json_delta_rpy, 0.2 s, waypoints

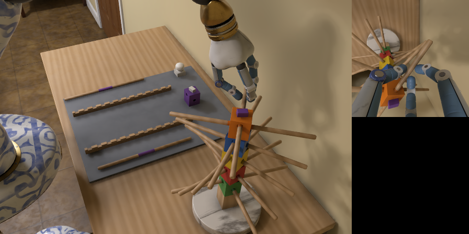R 646 -198 332, 33 -24 -92, 74 -54 40, 18, tips 0 -16 148, 15 10 147, -14 10 147. Base. Camera 284 -680 807, 28 67 -68, 92 -38 0

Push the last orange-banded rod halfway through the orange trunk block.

{"arm": {"rotation": {"roll": 0.0, "pitch": -0.1, "yaw": -0.4}, "grip": 0.17, "thumb": {"thumb_x": 0.0, "thumb_y": -3.5, "thumb_z": -0.1}, "index": {"index_x": 2.6, "index_y": 0.9, "index_z": 0.1}, "middle": {"middle_x": -2.5, "middle_y": 1.0, "middle_z": 0.0}}, "base": {"forward": 0.0, "left": -0.4, "turn_left": 0.0}}
